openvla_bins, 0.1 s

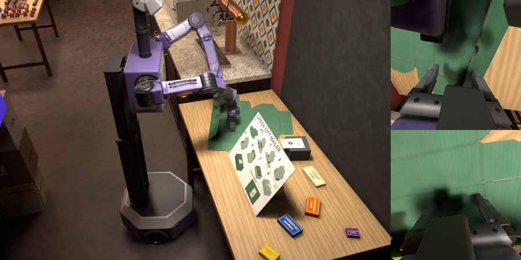R 228 -36 2057, 17 78 60, -10 62 -77, 94. L 182 -158 2127, 28 77 58, -95 15 25, 80. Base. Camera 1279, -3 -78 -62

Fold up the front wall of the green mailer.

128 128 128 128 128 128 255 116 123 129 128 128 128 209 128 128 128
